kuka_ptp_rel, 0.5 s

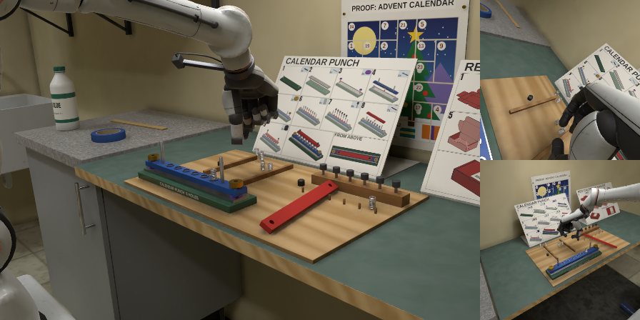R joints 7 6 101 21 54 -72, 650 38 963, 4 3 -100, 84 54 5, 12, tips 24 43 154, 25 91 157, 9 62 105, -14 57 94, -31 56 85. Torso joints 363. Base. Camera -57 -750 1229, 63 72 -28, 74 -67 -5

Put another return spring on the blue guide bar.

PTP_REL {A1 -4.94, A2 11.80, A3 -8.26, A4 -2.64, A5 -11.39, A6 16.72}
GRIP(12.3)
